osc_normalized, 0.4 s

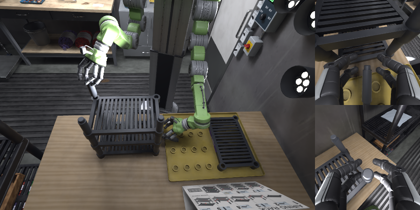R 614 -243 416, 65 -27 -71, -38 -92 0, 24, tips 18 -20 146, 18 20 147, -18 22 147, -18 -21 147. L 586 143 107, 6 -71 -71, -100 -8 0, 44, tips 18 30 147, 18 -30 147, -18 -30 147, -18 30 147. Base. Camera 1058 175 947, -61 -11 -79, -26 96 7

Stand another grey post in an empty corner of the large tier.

[-0.006, 0.007, -0.001, 0.000, 0.000, 0.000, 0.62, 0.000, 0.000, 0.000, 0.000, 0.000, 0.000, 0.000, -0.014, -0.007, 0.000, 0.007, -0.002, 0.002, 0.004, -0.006, 0.000, 0.000, 0.000, 0.29, 0.000, 0.000, 0.000, 0.000, 0.000, 0.000, 0.000, 0.000, 0.000, 0.000, 0.000, 0.000, 0.000, 0.000, 0.000]
